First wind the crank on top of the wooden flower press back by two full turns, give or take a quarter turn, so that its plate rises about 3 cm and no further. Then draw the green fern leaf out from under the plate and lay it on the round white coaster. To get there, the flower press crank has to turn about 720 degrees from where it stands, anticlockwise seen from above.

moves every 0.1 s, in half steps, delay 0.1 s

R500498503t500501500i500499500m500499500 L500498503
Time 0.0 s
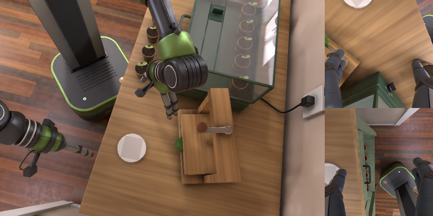C570 R441663275505600493401506514126t500425646i512574647m488574647e386599360 L507663317499600492439505579126t500575645i512426647m488426647e490583386

R510490502497496500500t500509500i500491500m500491500 L483500500497502500500
R526478498492488500500t500512500i500488500m500488500 L453502494492508500500
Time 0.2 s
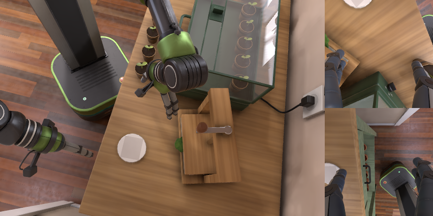C570 R441662275505600493401506514126t500426646i512573647m488573647e386599360 L507663317499600492439505579126t500575645i512426647m488426647e490583386

R544462497486478500500t500511500i500489500m500489500 L421506492486512500500
R558450497482472498500t500510499i500490499m500490499 L394506493482516498500
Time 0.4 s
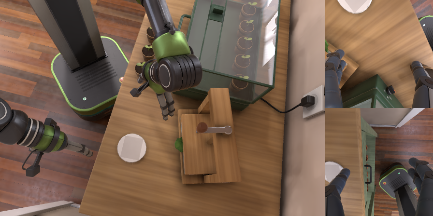C570 R444660274505599491401506509112t500435646i512564647m488564647e386599360 L503663316499599490441508580126t500575645i512426647m488426647e488584387

R569440501477468497500t500511500i500489500m500489500 L378506502480518499500
R574436502476466495500t500511500i500489500m500489500 L372506513477518502500
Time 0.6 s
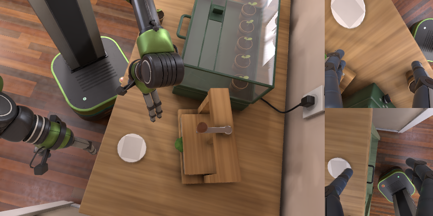C570 R449656273506599485400507500101t500440646i512558647m488558647e388599359 L493664316499599484445513583126t500575645i512426647m488426647e484587391

R578434507476466495500t500512500i500488500m500488500 L372504527477516505500
R580432509476466495500t500511500i500489500m500489500 L374504542479516506500
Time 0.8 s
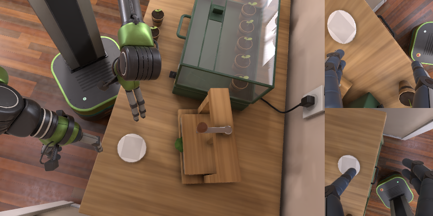C570 R456650273510597479401507489088t500447646i512552647m488552647e389598359 L481664317497597477450518585126t500575645i512426647m488426647e478592397

R582430514475466496500t500504500i500497500m500497500 L382502559479516506500
R580428518475464496500t500514499i500489500m500489500 L390500573480514508500
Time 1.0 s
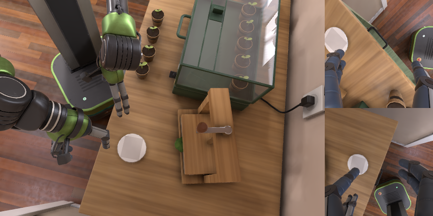C570 R461646273512596474402507480077t500452646i512546647m488546647e391598358 L473665319495596473453522585126t500575645i512426647m488426647e474596405

R581428522476464495500t500503500i500498500m500498500 L403498589483510511500
R580428526475464494500t500514498i500489499m500489499 L414496601484508512500
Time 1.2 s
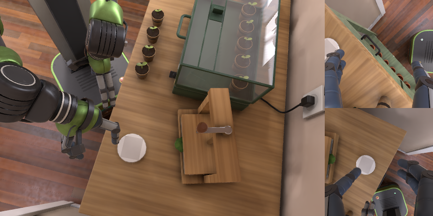C570 R471638275517593467406506466066t500459646i512542647m488542647e394597358 L460665327491594466457527586126t500575645i512426647m488426647e471599415

R580426532475466494500t500496500i500502500m500502500 L430496613487504512500
R580426535475466494500t500496500i500502500m500502500 L446496620490502512500
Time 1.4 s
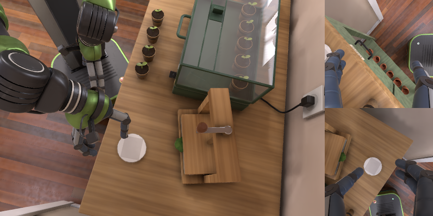C570 R478631277523590462410504456058t500463645i512538647m488538647e396597357 L453664336487591462458530586126t500575645i512426647m488426647e470602426

R578424539476466492500 L461496625494498514500
R578424542476466492500 L475496622498494513500
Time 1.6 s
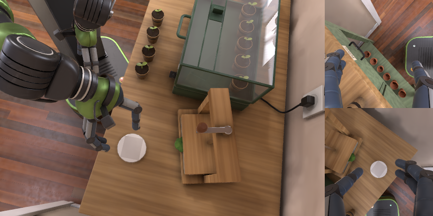C570 R484626279527587459414502449063t500460645i512540647m488540647e398596357 L449664344484590460457530585126t500575645i512426647m488426647e470603438

R576424546475466491500 L487496609500492511500
R573422552475466491500 L495496590500492508500
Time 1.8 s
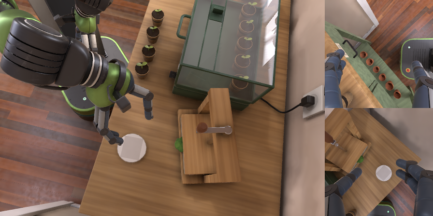C570 R491619282533583455420500440067t500457645i512541647m488541647e401595357 L447664355481589458455530584126t500575645i512426647m488426647e470603450

R566426553475466491500 L498498562500494506500
R562428551478470491500
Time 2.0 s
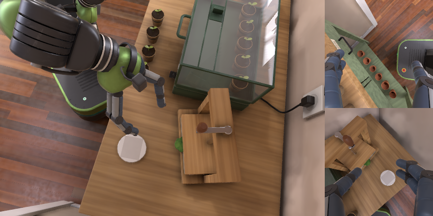C570 R500611288542577452429496430067t500457645i512541647m488541647e403595358 L446663366479588458451528583126t500575645i512426647m488426647e471601459

R554438548482474492500 L497500511
R544448541485478492500
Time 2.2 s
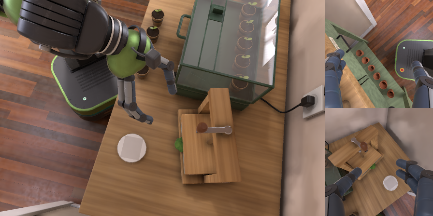C570 R504606291547574451434493425067t500457645i512541647m488541647e405594358 L446663368479588458450528582126t500575645i512426647m488426647e471601463

R527466529487484495500
R512480516
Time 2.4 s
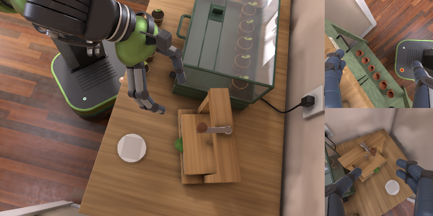C570 R509601295552570451439490421067t500457645i512541647m488541647e407594358 L446663368479588458450527582126t500575645i512426647m488426647e471601463

hold
L499498501
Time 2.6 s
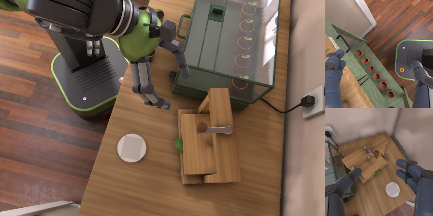C570 R511599296554568451442488419067t500457645i512541647m488541647e408593359 L446663368479588458450527582126t500575645i512426647m488426647e471601463

hold
hold
R499500501
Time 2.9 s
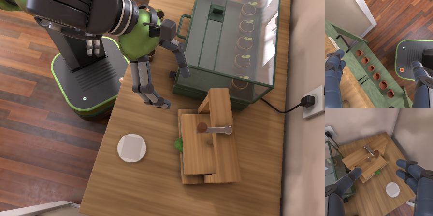C570 R511598297554568451442488419067t500457645i512541647m488541647e408593359 L446663368479588458450527582126t500575645i512426647m488426647e471601463

hold
R497498503
R496498504
hold
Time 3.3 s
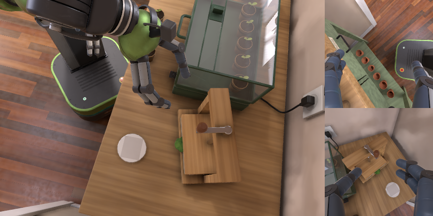C570 R511599297554568451442488419067t500457645i512541647m488541647e408593359 L446663368479588458450527582126t500575645i512426647m488426647e471601463

hold
hold
L499500501
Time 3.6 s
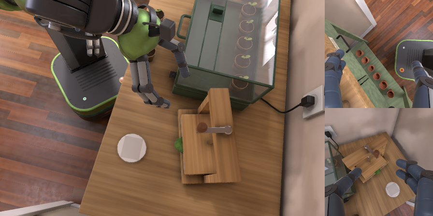C570 R511599297554568451442488419067t500457645i512541647m488541647e408594359 L446663368479588458450527582126t500575645i512426647m488426647e471601463

R499498501 L499502501
Re504504496 L499506501e499508499
L499512501e499514499
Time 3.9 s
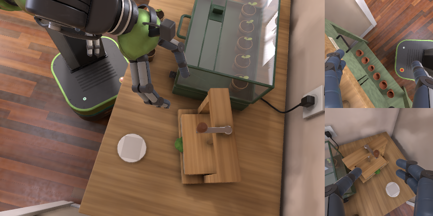C570 R511599297554568451442488419067t500457645i512541647m488541647e408594359 L446664368479588458450527582126t500575645i512426647m488426647e471601463

Re507514493 L499518501e499520499
R499496501e509518492 L499522501e499524499
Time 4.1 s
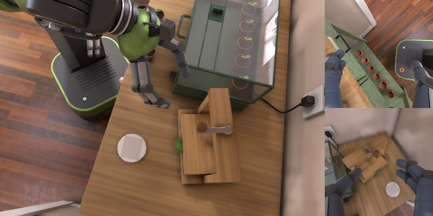C570 R511599297554568451442488419067t500457645i512541647m488541647e408594358 L446665368479588458450527582126t500575645i512426647m488426647e471602463

Re510522490 L499526501e499528499
Re513526490 L499530501e499534499
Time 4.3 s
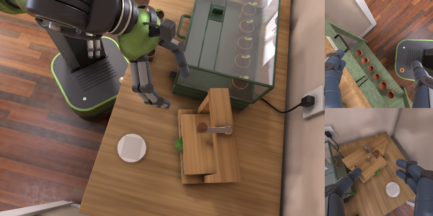C570 R511598297554568451442488419067t500457645i512541647m488541647e409596358 L446667368479588458450527582126t500575645i512426647m488426647e471604463

Re514528489 L499536501e499538499
Re516530488 L499540501e499542499
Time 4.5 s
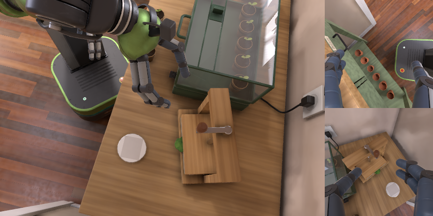C570 R511598297554568451442488419067t500457645i512541647m488541647e410598357 L446670368479588458450527582126t500575645i512426647m488426647e471606463

R499496501e517532486 L499544501e499544499
Re519534485 L499546501e499548499
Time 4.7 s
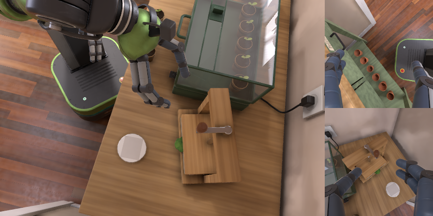C570 R511598297554568451442488419067t500457645i512541647m488541647e411601356 L446674368479588458450527582126t500575645i512426647m488426647e471610463

Re520534484 L499548501e499550499
Re520534484 L499550501e499550499
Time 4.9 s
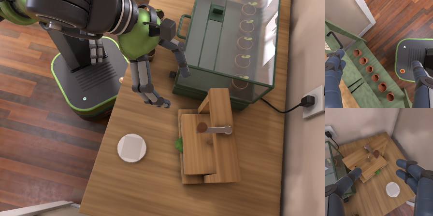C570 R511598297554568451442488419067t500457645i512541647m488541647e412604355 L446678368479588458450527582126t500575645i512426647m488426647e471614463

Re520534484 L499552501e499550499
Re520532484 L499554501e500550497
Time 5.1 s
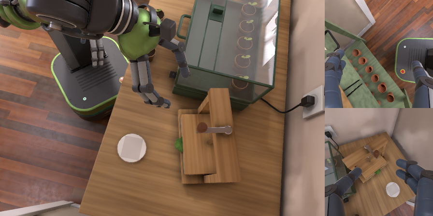C570 R511598297554568451442488419067t500457645i512541647m488541647e414607354 L446682368479588458450527582126t500575645i512426647m488426647e471619463

Re522532482 L499554501e500550497
Re522530482 L499552501e500550497
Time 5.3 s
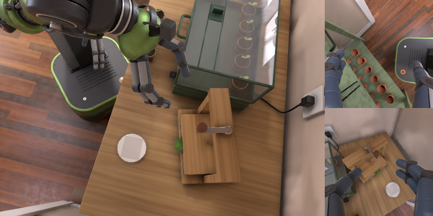C570 R511598297554568451442488419067t500457645i512541647m488541647e416610352 L446688368479588458450527582126t500575645i512426647m488426647e471623463

Re522530482 L499552501e500550497
Re522530482 L499550501e500550497
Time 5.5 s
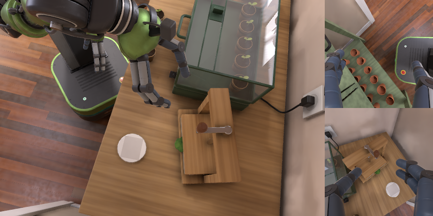C570 R511598297554568451442488419067t500457645i512541647m488541647e418613351 L446693368479588458450527582126t500575645i512426647m488426647e471628463

Re522528482 L499548501e499550499
Re522528482 L499546501e499550499
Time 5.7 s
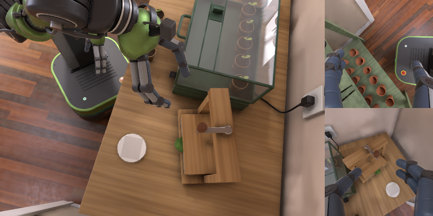C570 R511598297554568451442488419067t500457645i512541647m488541647e420616350 L446697368479588458450527582126t500575645i512426647m488426647e471632463

R499498501e522526482 L499542501e499550499
Re522526482 L499540501e500550500
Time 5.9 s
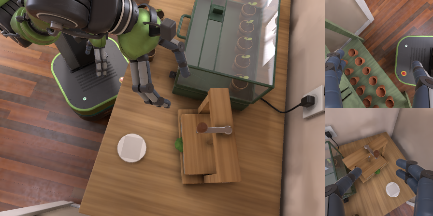C570 R511598297554568451442488419067t500457645i512541647m488541647e422618348 L446701368479588458450527582126t500575645i512426647m488426647e471637463

Re520522484 L499536501e499544499
Re516518488 L499532501e499536499
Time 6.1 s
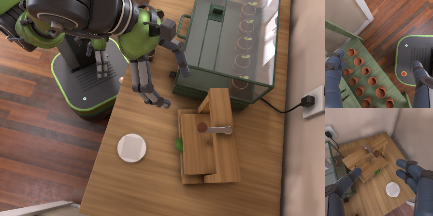C570 R511598297554568451442488419067t500457645i512541647m488541647e423621347 L446705368479588458450527582126t500575645i512426647m488426647e471641463

Re512514489 L499526501e500528497
R497500503 L499520501e500522497
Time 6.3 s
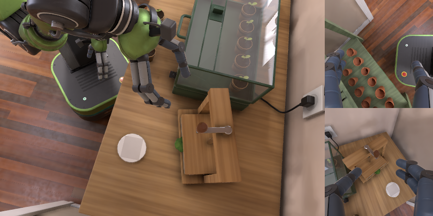C570 R511598297554568451442488419067t500457645i512541647m488541647e425623345 L446708368479588458450527582126t500575645i512426647m488426647e471645463

L499516501e500516497
L497510500e500512497
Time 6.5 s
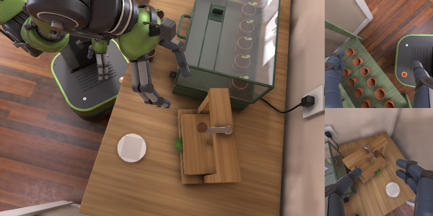C570 R511598297554568451442488419067t500457645i512541647m488541647e426624345 L446710368479588458450527582126t500575645i512426647m488426647e471647463

hold
hold
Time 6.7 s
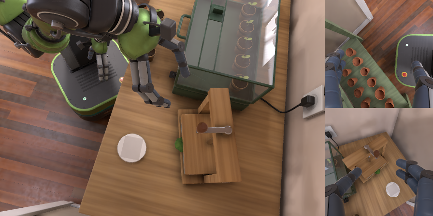C570 R511598297554568451442488419067t500457645i512541647m488541647e426624344 L446710368479588458450527582126t500575645i512426647m488426647e471648463

hold
R515524486
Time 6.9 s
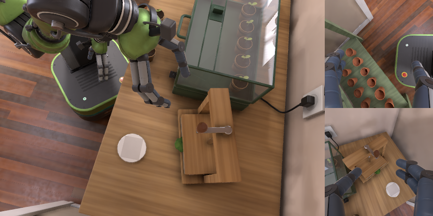C570 R511598297554568451442488419067t500457645i512541647m488541647e427624344 L446711368479588458450527582126t500575645i512426647m488426647e471648463

R531550471
R544570459501500499500
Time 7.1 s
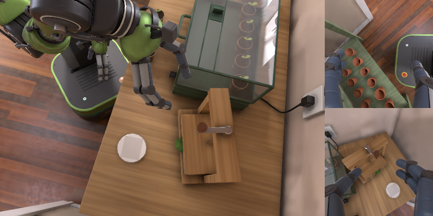C570 R512600296554568451442488419067t500457645i512541647m488541647e427624344 L446711368479588458450527582126t500575645i512426647m488426647e471648463

R548576455
R545570457
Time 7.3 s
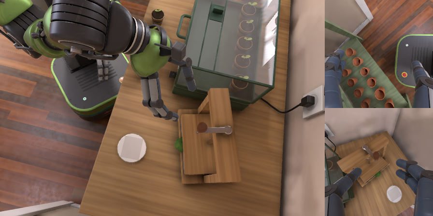C570 R517607292554568451442489419067t500457645i512541647m488541647e426625344 L446711368479588458450527582126t500575645i512426647m488426647e471648463

R541560464500500500500
R532546470
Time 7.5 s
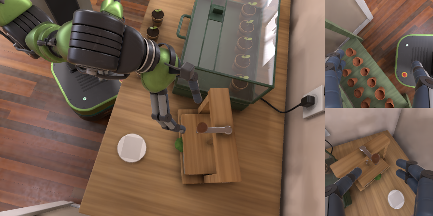C570 R520612288555568452442489419067t500457645i512541647m488541647e426625344 L446711368479588458450527582126t500575645i512426647m488426647e471648463

R524538470
R508522462
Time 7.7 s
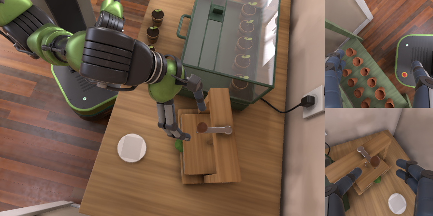C570 R524618285554569452442489419067t500457645i512541647m488541647e426624343 L446711368479588458450527582126t500575645i512426647m488426647e471648463

R494510453
R489502442
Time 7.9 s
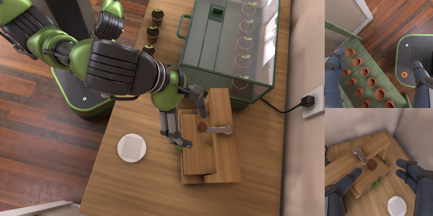C570 R525620281554569451442489419067t500457645i512541647m488541647e427623342 L446711368479588458450527582126t500575645i512426647m488426647e471648463

R492500430
R509498420499500499500
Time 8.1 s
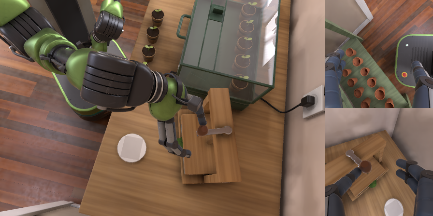C570 R524620276554569452442489419068t500456645i512541647m488541647e426622340 L446711368479588458450527582126t500575645i512426647m488426647e471648463

R529498412497500497500
R555498418495500494500
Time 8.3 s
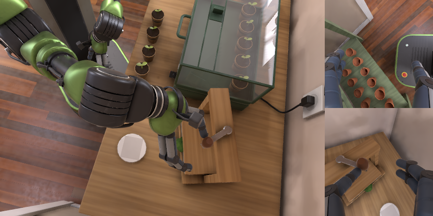C570 R525620268555568451442489419068t500456645i512541647m488541647e427618336 L446711368479588458450527582126t500575645i512426647m488426647e471648463

R577500433492500491500
R593500462489500488500t500501500
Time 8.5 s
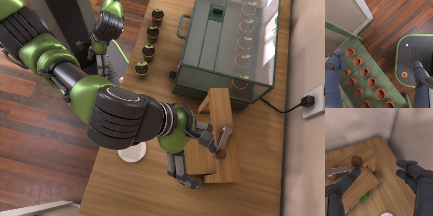C570 R530620260556567451442489419068t500456645i512541647m488541647e430612331 L446711368479588458450527582126t500575645i512426647m488426647e471648463

R604498490488500487500
R603498524488500487500 L500500503
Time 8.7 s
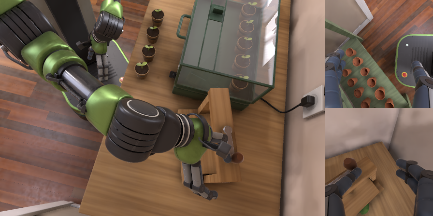C570 R537620257558564449442488419068t500457645i512541647m488541647e434605329 L446711368479588458450527582126t500575645i512426647m488426647e471648463

R596496552492500488500
R580498579
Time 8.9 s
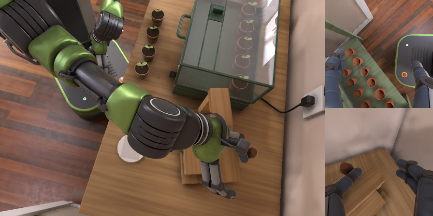C570 R548620258560559446441487420067t500458645i512541647m488541647e438600329 L446711368479588458450527582126t500575645i512426647m488426647e471648463

R559498595
R529498607503500503500
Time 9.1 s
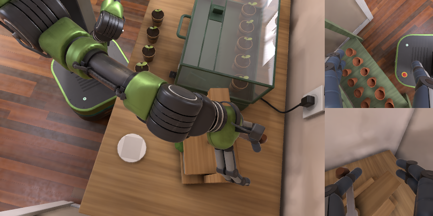C570 R556620265561557446441488420067t500458645i512541647m488541647e442598332 L446711368479588458450527582126t500575645i512426647m488426647e471648463

R502498610505500509500
R470498605510500513500
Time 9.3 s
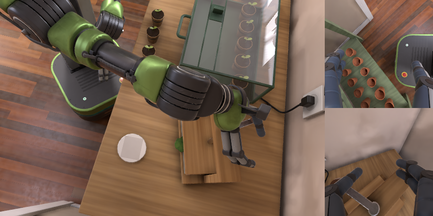C570 R558620274561558446441488420065t500460645i512541647m488541647e443601337 L446711368479588458450527582126t500575645i512426647m488426647e471648463

R446502597511500514500t500497501
R419500571508502512500t500497501
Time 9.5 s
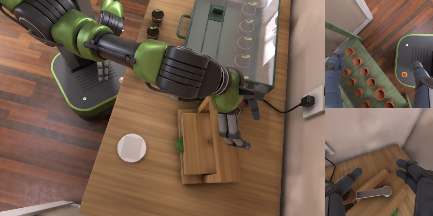C570 R557620282560561448442488420066t500459645i512541647m488541647e443606341 L446711368479588458450527582126t500575645i512426647m488426647e471648463

R400498545508500509500t500498500
R388498512505500506500
